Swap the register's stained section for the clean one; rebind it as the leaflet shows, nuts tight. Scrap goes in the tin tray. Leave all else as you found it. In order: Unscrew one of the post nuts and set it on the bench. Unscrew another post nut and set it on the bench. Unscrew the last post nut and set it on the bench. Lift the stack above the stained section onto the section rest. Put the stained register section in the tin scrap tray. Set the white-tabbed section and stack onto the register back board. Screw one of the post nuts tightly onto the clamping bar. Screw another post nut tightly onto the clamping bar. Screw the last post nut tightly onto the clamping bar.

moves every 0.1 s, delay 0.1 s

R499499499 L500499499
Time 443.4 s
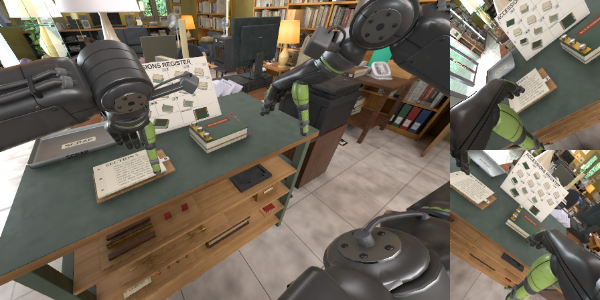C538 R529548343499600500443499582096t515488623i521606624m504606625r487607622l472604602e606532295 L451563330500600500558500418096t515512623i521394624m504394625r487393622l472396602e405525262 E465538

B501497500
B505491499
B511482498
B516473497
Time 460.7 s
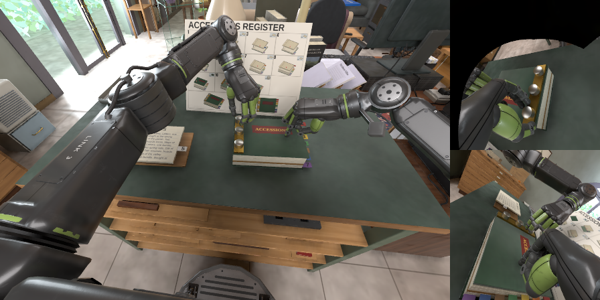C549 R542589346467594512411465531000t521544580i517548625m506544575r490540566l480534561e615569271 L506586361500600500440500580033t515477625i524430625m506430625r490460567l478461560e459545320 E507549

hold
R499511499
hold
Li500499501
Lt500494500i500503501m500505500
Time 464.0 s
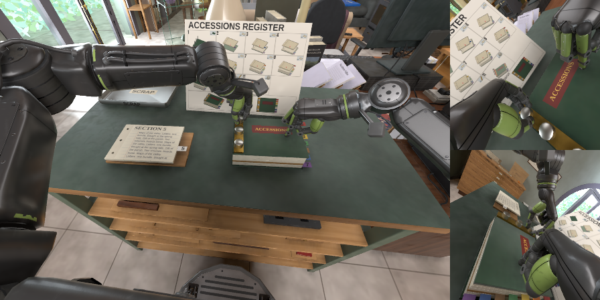C549 R542589346466593512412464531000t521544580i517548625m506544575r490540566l480534561e615569271 L507586360501600500461501408015t516467623i524439625m505436625r490457556l478458551e422532317 E507549

L497500500500445502500
L497500500499445502500t500477491m501516492
L497500500499444502500e554494501
L496499499499443502500e555494497
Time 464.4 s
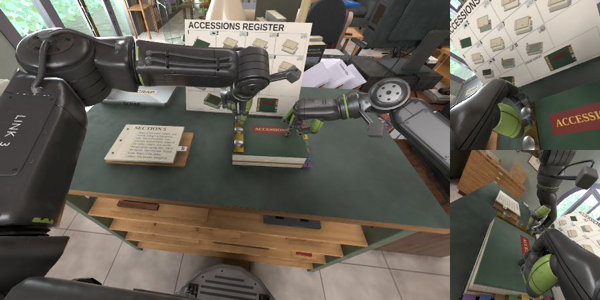C549 R542589346466593512412464531000t521544580i517548625m506544575r490540566l480534561e614569271 L507586361502600500540500408015t517468623i524439625m507437625r490457556l478458551e442529319 E507549

L497499499499444502500
L497499499499449502500
L497498498499470501500
hold
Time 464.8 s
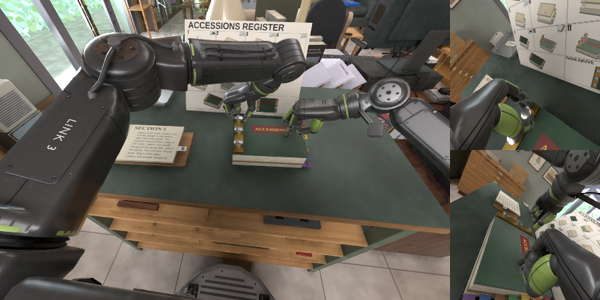C549 R542589346466593512412464531000t521544580i517548625m506544575r490540566l480534561e614569271 L507586361501600501588499453015t517468624i524440625m507437625r490457556l478458551e459531317 E507549

L497499497499498501500
hold
L499499499500500500500
hold
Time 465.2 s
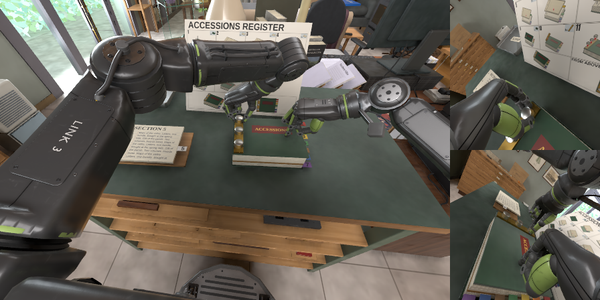C549 R542589346466593512412464530000t521544580i517548625m506544575r490540566l480534561e614569271 L507586361501600501589500454015t517468624i524440625m507437624r490457556l478458551e460532317 E507549

hold
hold
L499499500500500500500t499475491i498510497m498515494
hold
hold
